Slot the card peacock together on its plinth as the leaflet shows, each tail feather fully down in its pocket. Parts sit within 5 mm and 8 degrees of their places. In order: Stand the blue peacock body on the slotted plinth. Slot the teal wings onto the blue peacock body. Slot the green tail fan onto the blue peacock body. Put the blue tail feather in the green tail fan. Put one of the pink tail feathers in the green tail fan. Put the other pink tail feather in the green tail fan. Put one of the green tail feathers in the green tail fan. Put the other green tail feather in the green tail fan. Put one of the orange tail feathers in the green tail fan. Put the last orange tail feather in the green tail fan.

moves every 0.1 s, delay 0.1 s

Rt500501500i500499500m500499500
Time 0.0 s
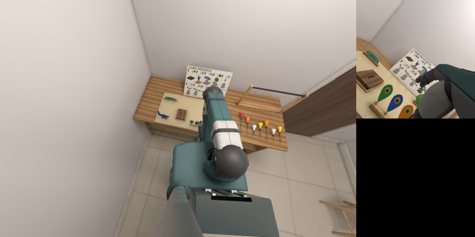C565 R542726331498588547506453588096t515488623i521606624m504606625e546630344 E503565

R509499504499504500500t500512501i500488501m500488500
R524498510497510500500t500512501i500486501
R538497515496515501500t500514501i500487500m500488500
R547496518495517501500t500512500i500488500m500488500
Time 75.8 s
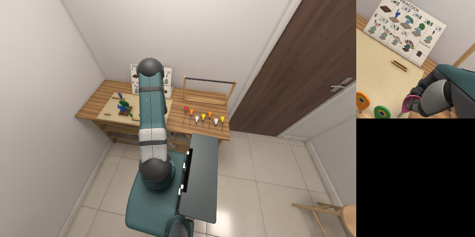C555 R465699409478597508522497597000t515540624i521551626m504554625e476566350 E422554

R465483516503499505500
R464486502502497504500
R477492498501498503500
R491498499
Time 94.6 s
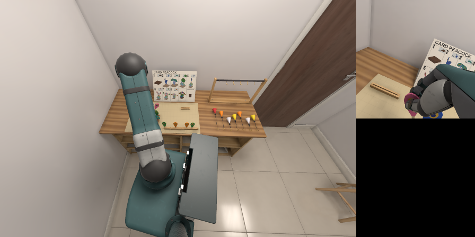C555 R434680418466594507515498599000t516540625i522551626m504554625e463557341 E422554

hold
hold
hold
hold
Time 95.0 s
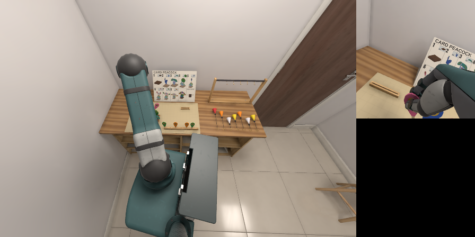C555 R435682418466594508516498599000t516540625i522551626m504554625e463558342 E422554

hold
hold
R502504500
R503508499500501500500
R504511499
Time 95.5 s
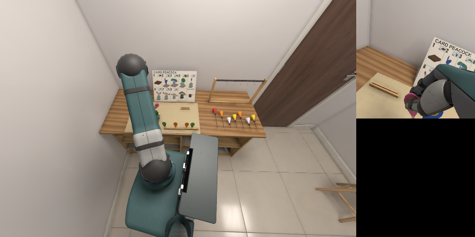C555 R435682418467594508516498599000t516540625i522551626m504554625e463559342 E422554

R504510500
R502506500
hold
hold
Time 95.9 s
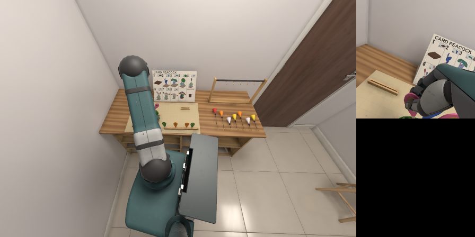C555 R437686418467594508517497599000t516540625i522551626m504554625e463561344 E422554

Rt501507498i498495498m500498499
Rt499500500i499500500m500499500
Rt500498500i500502500m500502500
Rt500496500i501504500m500504500
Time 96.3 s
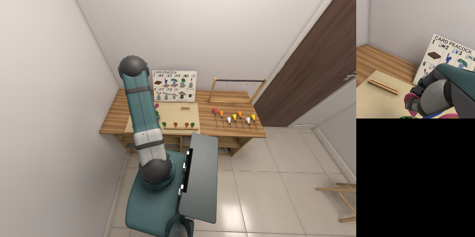C555 R437686418467594508517497599000t516539625i522552626m504554625e463561344 E422554

Rt500490499i501512499m500510500
Rt500486499i500518500m500513500
Rt500490500i499512500
hold
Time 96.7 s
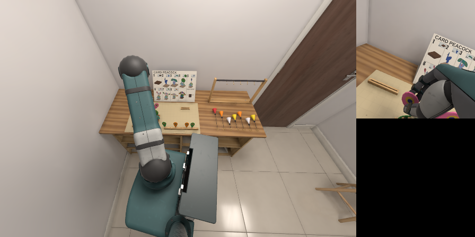C555 R437686418467594508517498599018t516530624i523563625m504563625e463561344 E422554

Rt499499500
hold
R500492500
R500477499
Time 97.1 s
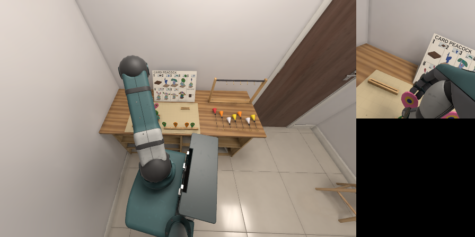C555 R437686418467594508517498599028t515525624i521569626m504568625e463561344 E422554

R504466498501499499500
R512463496501497496500
R524472493500497493500
R537485490500498492500
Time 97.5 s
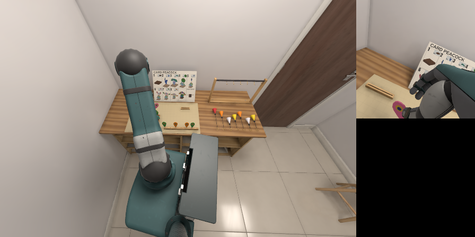C555 R440672417470595508514496599028t515525624i521569626m504568625e466553337 E422554

R546495488499500492500
R549499487499501492500
R549501487499501492500
R549502487499501492500
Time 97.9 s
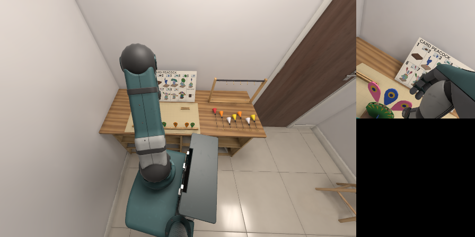C555 R459670411481598507513495599028t515525624i521569626m504568625e473547331 E422554

R549507486499501492500
R547513484498500492500
R543521483498499492500
R539528482498499492500
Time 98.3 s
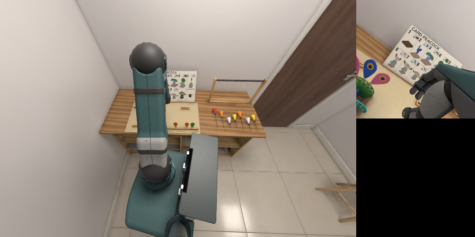C555 R479674404492600505513496599028t515525624i521569626m504568625e480546330 E422554

R536533481498498492500
R534535481497498492500
R531533482497499493500
R528529484498499494500
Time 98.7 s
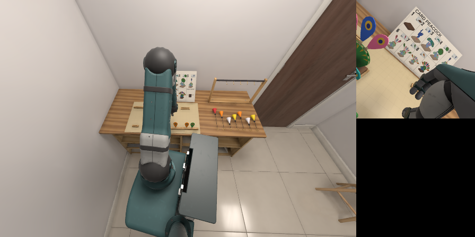C555 R493688396503600502510498599028t515525624i521569626m504568625e487552337 E422554

R520521488499499495500
R510510494
hold
hold
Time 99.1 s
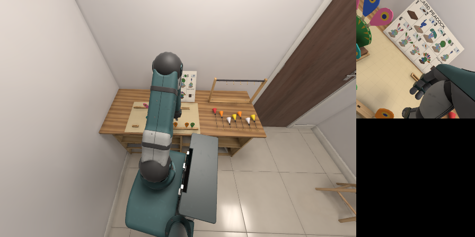C555 R500695392508600500509499600028t515525624i521569626m504568625e492557342 E422554

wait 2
R501500500 B499500501
B492500502
B478500505
B462500508
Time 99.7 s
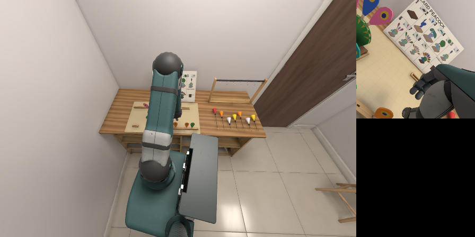C555 R501695392509600500509499600028t515525624i521569626m504568625e494557341 E422554

B450500511
B444499512
B444499512
B450499510
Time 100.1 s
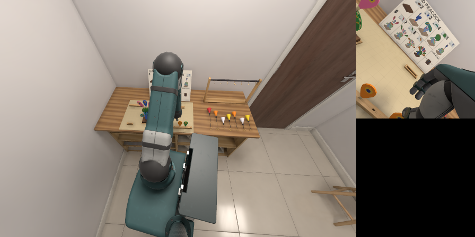C555 R500695392508600500509499600028t515525624i521569626m504568625e493557342 E422554

B460500507
B475500504
hold
hold
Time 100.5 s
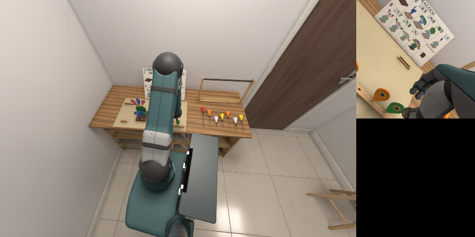C555 R500695392508600500509499600028t515525624i521569626m504568625e491557342 E422554

hold
hold
hold
hold
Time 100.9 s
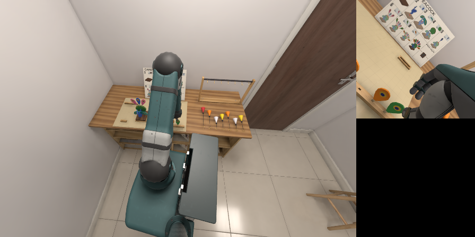C555 R500695392508600500509499600028t515525624i521569626m504568625e493557342 E422554

hold
hold
hold
R499514499t500505500i500494500m500495500
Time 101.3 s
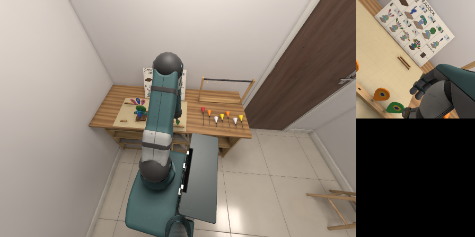C555 R500695392508600500509499600028t515525624i521569626m504568625e493557342 E422554

R498528499501500500500
R499534500i500494500m500495500
R501531500t500504500i500494500m500495500
R501519500i500494500m500495500
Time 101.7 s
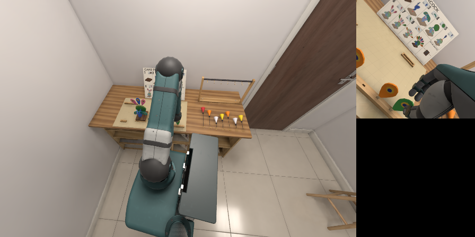C555 R500705392508600501509498600019t515529624i521563626m504564625e494565348 E422554

R500507500t500503500i500494500m500495500
Rt500504500i500494500m500495500
Rt500504500i500494500m500495500
Rt500504500i500494499m500495500
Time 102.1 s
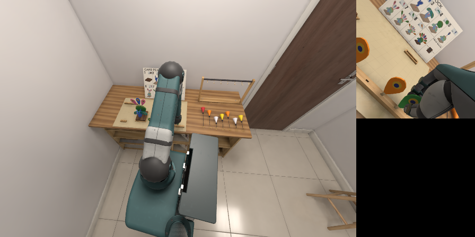C555 R500710392508600501509498600008t515533624i522556626m504558625e494570351 E422554

Rt500504500m500495500
Rt500504500i499498499m500496500
Rt500501500m500499500
Rt500505498i499495498m500499498
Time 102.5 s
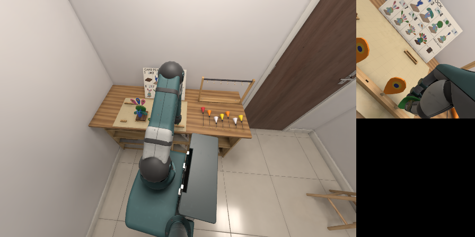C555 R500710392508600501509498600000t515537625i521552626m504552626e494570351 E422554

Rt501510496i499492497m500497498
Rt501512495i499490496m500496497
Rm500496498
hold
R500498500
R500489500
R499480501
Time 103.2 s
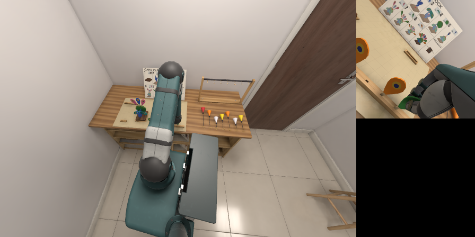C555 R500709392508600501509498600000t515538624i520551625m504552625e494570351 E422554

R495475511502503503500
R491475522504505506500
R489479529504506507500
R490483527504506507500
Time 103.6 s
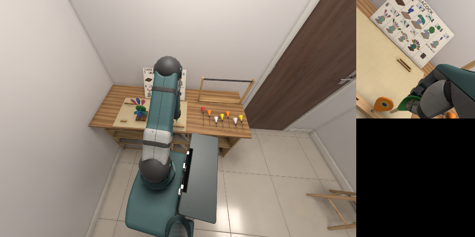C555 R498699398503600505514495599000t515538623i520551625m504552625e492563346 E422554

R493490517
R497496506
hold
R500500500
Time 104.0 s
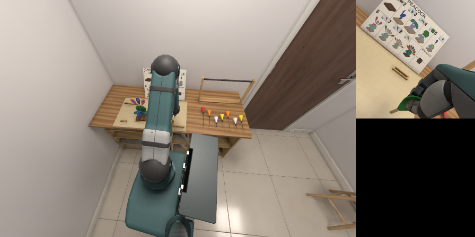C555 R495695404499600508519493598000t515538623i520551625m504552625e490561345 E422554

R499500502500501501500
R496498511502503503500
R493496521504506506500
R491494529505508509500
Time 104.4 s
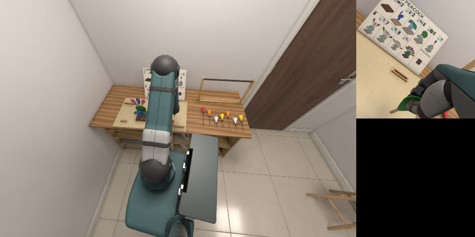C555 R494695408496599510522492597000t515538623i520551625m504552625e490561346 E422554

R490493532505509510500
R490493531505508509500
R491494526504506508500
R495496516502504505500
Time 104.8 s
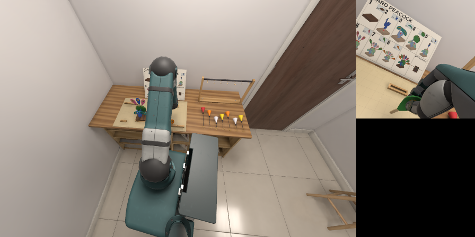C555 R490692421484597517535489593000t515538623i520551625m504552625e488564348 E422554

hold
hold
R500500499501500500500
hold
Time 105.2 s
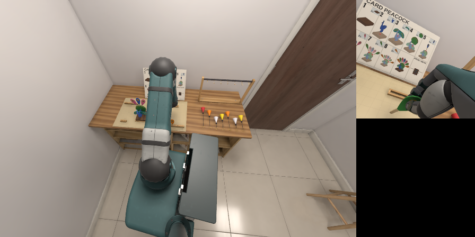C555 R489691424482596519537489592000t515538623i520551625m504552625e487565349 E422554

hold
B499500501
B494500507
B483500520
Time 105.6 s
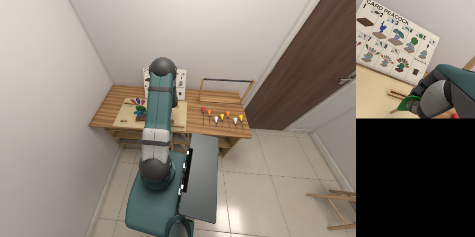C555 R489691424482596520537488592000t515538623i520551625m504552625e487565349 E422554

R500500500 B470499535
B458498549
R501499499t500511497 B450497560
B442496568
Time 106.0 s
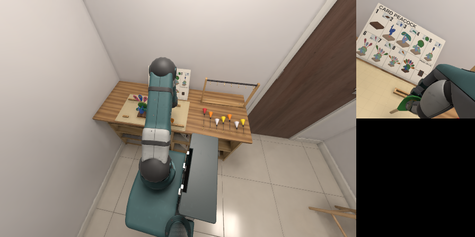C555 R489691424482596520537488592000t515538623i520551625m504552625e486565350 E422554

R499500500 B437496572
B435496573
B435495574
B438496572
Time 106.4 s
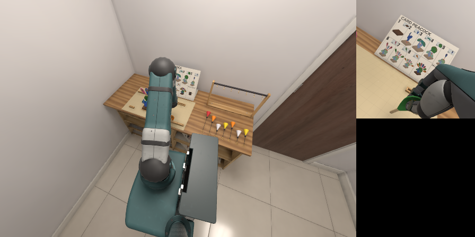C555 R488691424481596520537488592000t514538624i520551625m504552625e485565350 E422554

B443496564
B451497555
B462498543
R499500501 B472499530
